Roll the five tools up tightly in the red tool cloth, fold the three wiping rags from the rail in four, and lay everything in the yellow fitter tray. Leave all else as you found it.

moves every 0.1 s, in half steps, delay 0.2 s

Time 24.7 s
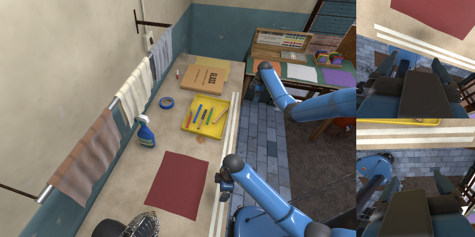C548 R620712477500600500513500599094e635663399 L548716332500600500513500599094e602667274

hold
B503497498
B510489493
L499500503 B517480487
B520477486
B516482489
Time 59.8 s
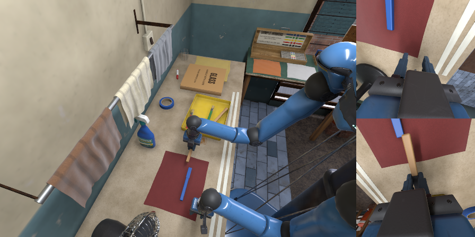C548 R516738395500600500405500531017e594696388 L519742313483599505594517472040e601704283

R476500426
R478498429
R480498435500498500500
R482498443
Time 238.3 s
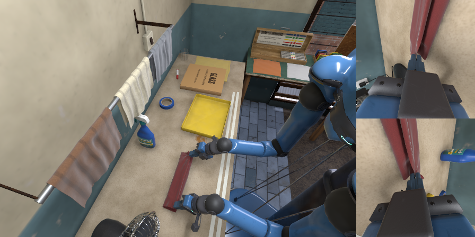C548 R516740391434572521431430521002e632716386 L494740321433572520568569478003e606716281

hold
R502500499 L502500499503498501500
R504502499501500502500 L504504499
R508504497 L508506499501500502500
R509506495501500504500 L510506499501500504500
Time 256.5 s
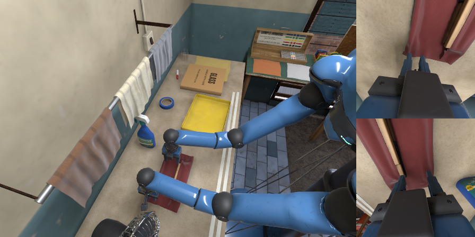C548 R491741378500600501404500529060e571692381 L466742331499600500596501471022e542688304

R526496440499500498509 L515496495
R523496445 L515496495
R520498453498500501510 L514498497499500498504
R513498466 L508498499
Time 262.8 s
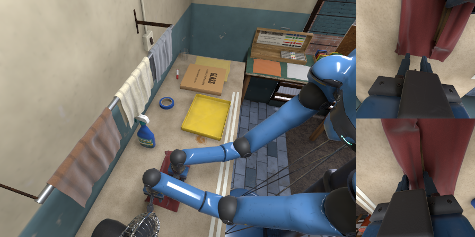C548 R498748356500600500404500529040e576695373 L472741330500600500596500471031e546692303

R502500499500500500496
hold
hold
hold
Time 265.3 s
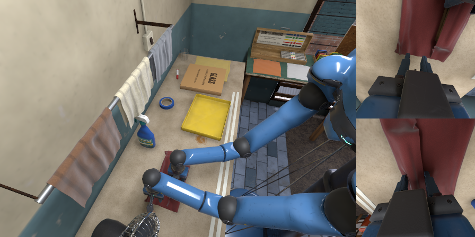C548 R498747356500600500404500529046e576695373 L472741330500600500596500471031e546692303

R501476502
R501474502 L499500498
R503476501
R503480501
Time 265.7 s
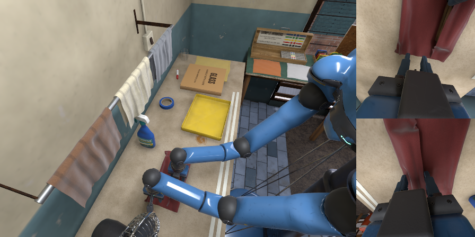C548 R498742356500600500404500529046e576695373 L472741330500600500596500471031e546692303

R501486502500500500497
R501494508 L504498499
R504500518500500500495 L508500499
R506502530 L513504500
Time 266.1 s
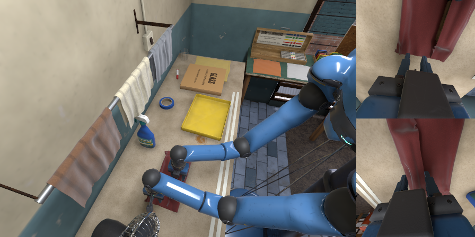C548 R499739357500600500404500529046e576695374 L472741329500600500596500471031e547692303

R506504540500500500497 L516504499
R507506551 L520504497
R509508556500500500497 L522504497
R508506561 L524504496
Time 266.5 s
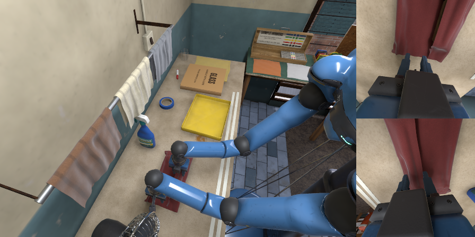C548 R500740366500600500404500529038e577697378 L475742329500600500596500471031e550695302

R509508563 L526506495
R508508561 L525506498
R507506557502500499495 L523506498500500500497
R508506552 L520506497500500500497
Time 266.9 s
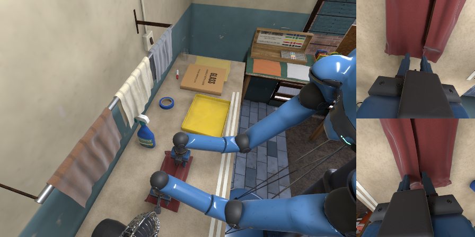C548 R502742379500600500404500529035e580699383 L481743328500600500596500471031e554699300

R507504544 L518506496
R504502530 L512502498
R502502518 L508502497
R501502508 L504502499
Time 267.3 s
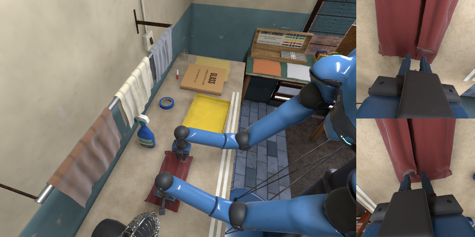C548 R503743389500600500404500529030e581700387 L484744328500600500596500471028e557701300

R499500504500500500497 L502500499
hold
hold
hold
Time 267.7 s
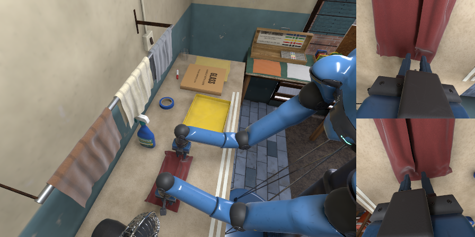C548 R503744390500600500404500529030e581700388 L485744328500600500596500471028e558702299

hold
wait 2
R502502499 L500502500
R502506499 L502506499
R502512499 L502510499
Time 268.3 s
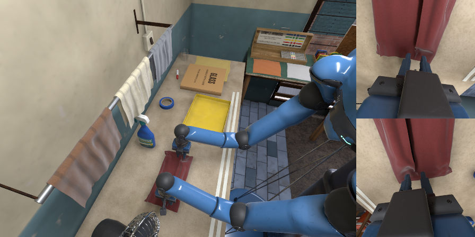C548 R503744390500600500404500529027e581700388 L485744328500600500596500471028e558701299

R502516499 L502514499
R502518499 L502516499
R502520499 L502518499
R502518499 L502516499
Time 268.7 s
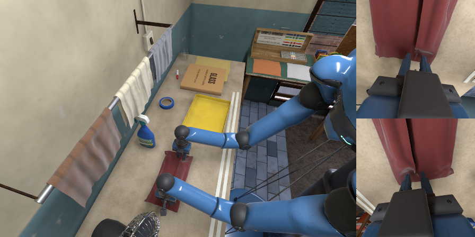C548 R503747390500600500404500529027e582701388 L485747328500600500596500471028e559702299

R502516499 L504514499
R502512499 L504512499
R502508499 L502508499
R500504500
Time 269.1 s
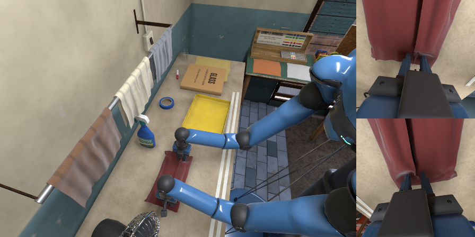C548 R503751390500600500404500529027e583701387 L486751327500600500596500471027e560703299

hold
hold
R500498500500500500495 L500500500500500500495
hold
R500500500
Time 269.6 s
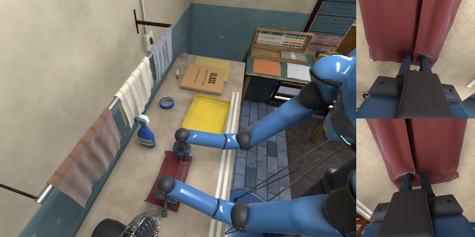C548 R503751390500600500404500529027e583701387 L486751327500600500596500471027e560703299

hold
hold
hold
R500498500500500500494 L499500498500500500494
L497500499
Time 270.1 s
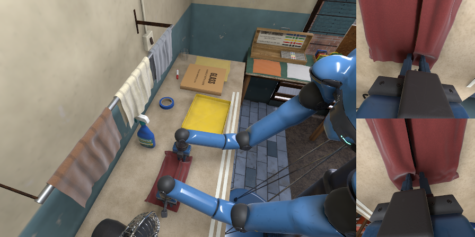C548 R503751390500600500404500529022e583701387 L486751327500600500596500471023e560703299

R500500500
hold
hold
R500498500500500500494 L500498500500500500495
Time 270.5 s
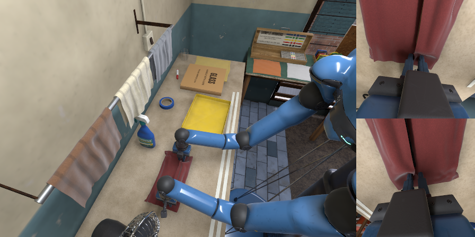C548 R503751390500600500404500529016e583701387 L485752327500600500596500471017e560702299

hold
R500500500
L500500500
hold
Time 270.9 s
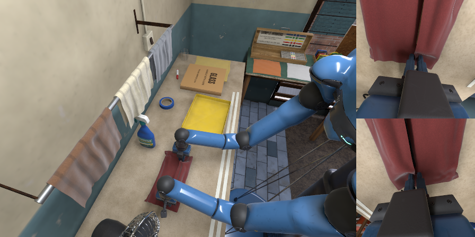C548 R503751390500600500404500529010e583701388 L485751327500600500596500471012e559702299

hold
R500500500501500502497 L500500500500500500496
hold
R500498500 L498498501
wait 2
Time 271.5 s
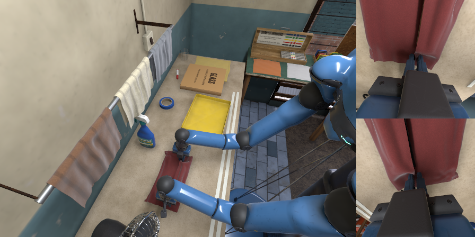C548 R503752390499600501404499529010e583701387 L485752327500600500596500471012e559702299

hold
L500500500500500500495
R501500502
hold
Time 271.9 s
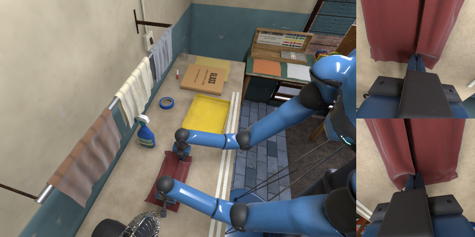C548 R503751390499600501404499529007e583701387 L485751327500600500596500471002e559702299

R498500501
hold
hold
hold
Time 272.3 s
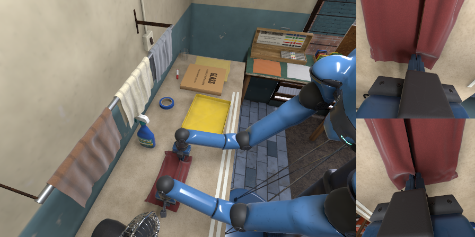C548 R503751391499600501404499529007e583701388 L485751327500600500596500471002e559702299

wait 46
L498500501
hold
hold
hold
R500494500 L500494500
R501490502 L499490498
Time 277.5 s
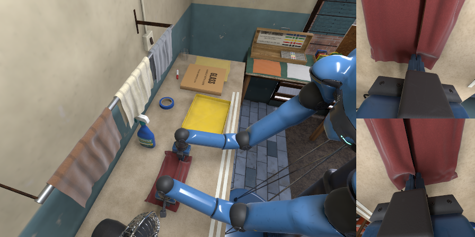C548 R503751391499600501404499529007e583701388 L485751327500600500596500471002e559702299

R499486504 L499484496
R501482504500500500495 L499480496
R501478504 L497478497
R500478506 L496480495
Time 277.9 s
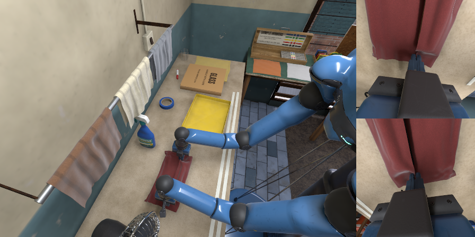C548 R503748391499600501404499529005e582701388 L484748327500600500596500471002e558702299

R500482506 L496484495
R499490504499500498500 L497488497
R497494503 L497494499
R497496503499500496500 L496498499499500498500
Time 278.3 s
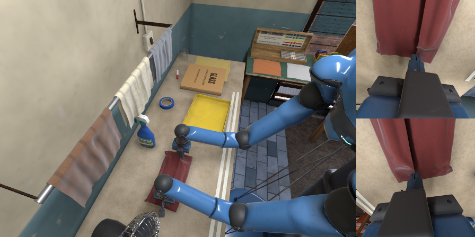C548 R503745392500600500404500529001e581700388 L483745326500600500596500471002e557701299

R495498504498500494500 L492498501498500494500
R493500505497500492500 L490498501497500492500
R491500505497500491500 L488500502497500491500
R489498506497500491500 L488500502497500491500
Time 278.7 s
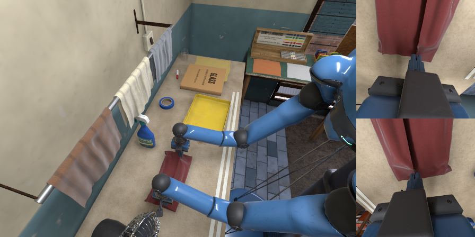C548 R502744393504600499404504529001e578698389 L482744326504600499596496471002e554699300

R489498506497500491500 L488498502497500491500
R491500503496500489500 L488498502497500491500
R491498503497500491500 L490498501497500491500
R492498503497500492500 L492498501497500492500
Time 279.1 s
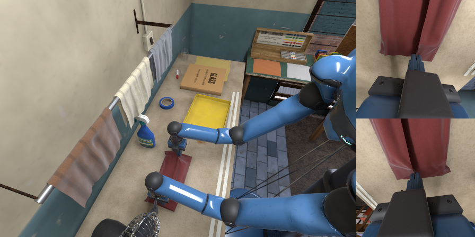C548 R499745394512599496405513529001e572693391 L479744327511599496595488471002e547693302

R494498502498500494500 L494498500500500494500
R496498501499500496500
L500500500499500498500
L500500500
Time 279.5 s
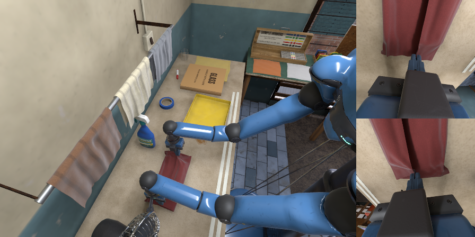C548 R498744395517598494406518529001e568689391 L477744327516599496594483471002e544690303

hold
hold
R499500503 L498498501
R497502503499500498500 L496500501
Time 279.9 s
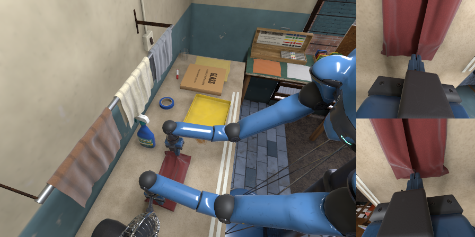C548 R498744395517598494406518529001e568689391 L477744327516599495594483471002e543689303

R495502504 L492500501499500498500
R493500505501500497500 L490500501
R491500505501500497500 L490500501499500498500
R491500503499500498500 L492500501499500496500
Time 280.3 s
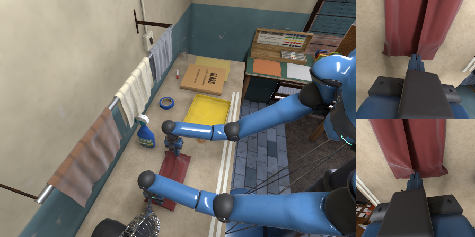C548 R497745396518598495406519529001e566687392 L476744327517598495594482471002e541687304

R495502504499500498500 L494502500
R497502503499500498500 L494502500499500498500
R500506500499500496500 L498504501
R502508499 L502506499499500498500
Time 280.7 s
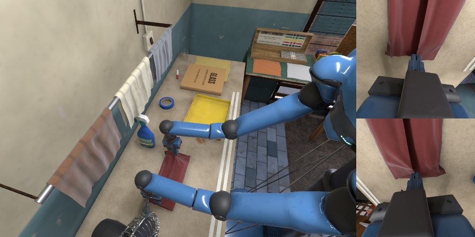C548 R495745397520598494406521528001e563684392 L474745327519598494594480471002e538684305

R504510499499500498500 L504512499499500496500
R506512498499500498500 L504512499499500496500
R506512498499500496500 L506512498
R508512499 L508512497499500498500
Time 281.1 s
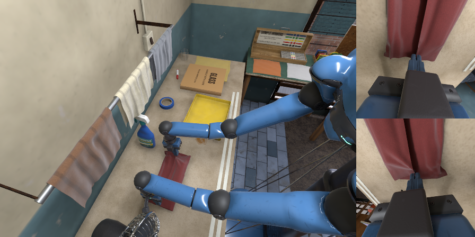C548 R496748396522597493407523528001e562683393 L474747327522597493593477472002e537682305

R510510499499500498500 L509510497499500496500
R512508498499500498500 L509508497499500496500
R511506496501500496500 L511508496499500496500
R513506495 L515508495
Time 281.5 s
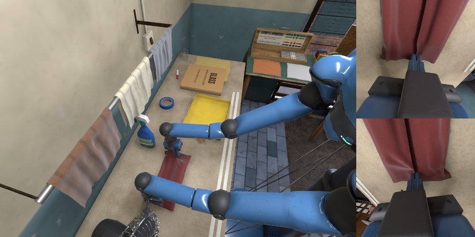C548 R498750396524597493407525528001e563683393 L476750327524597493593475472002e537683305

R514506497499500498500 L515506495499500498500
R514506497499500496500 L513504495499500498500
R512504498 L509504497
R508504497 L506502498499500498500
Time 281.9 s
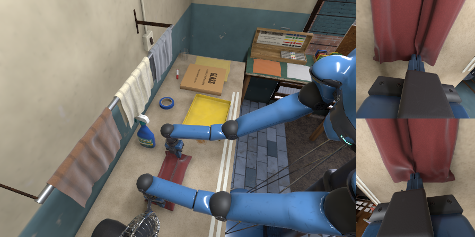C548 R501751395526596493408527528001e564685392 L479751325525596492592474472002e539685304

R506504498
hold
hold
hold
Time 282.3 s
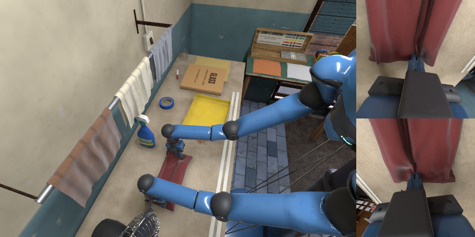C548 R501751395527596492408528528001e565686392 L480752325526596492592473472002e540685304

R502502499500500500510 L500500500500500500510
L500500500500500500509
R500502500 L500498500
R500500500
hold
R500498500500500500497
